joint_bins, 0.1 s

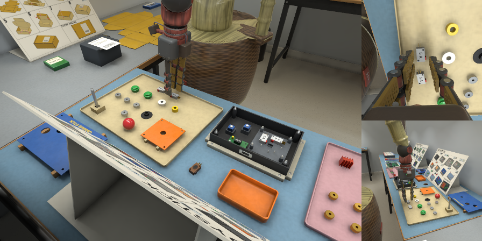R joints -25 -3 41 121 -14 23 -62, 353 120 44, 2 -10 -100, 99 17 0, 28. Torso joints 247. Camera 764 599 457, -51 -55 -66, -72 69 -1

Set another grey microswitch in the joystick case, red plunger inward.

128 128 128 128 128 128 128 53 128
